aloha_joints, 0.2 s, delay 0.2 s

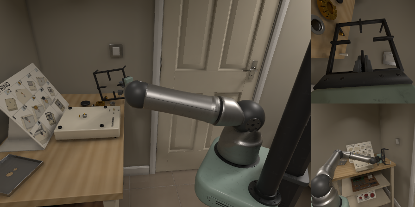R joints -30 80 -69 98 4 -42 147, 765 -215 130, 91 -38 -15, 20 9 98, 8. Torso joints 549. Base. Camera 25 686 582, 43 -78 -45, -87 -50 4
[-0.524, 1.391, -1.203, 1.711, 0.068, -0.736, 2.573, 0.07, 0.549, 0.000, 0.000, 0.000]

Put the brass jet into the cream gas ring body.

[-0.530, 1.387, -1.207, 1.788, 0.076, -0.808, 2.580, 0.00, 0.550, 0.000, 0.000, 0.000]
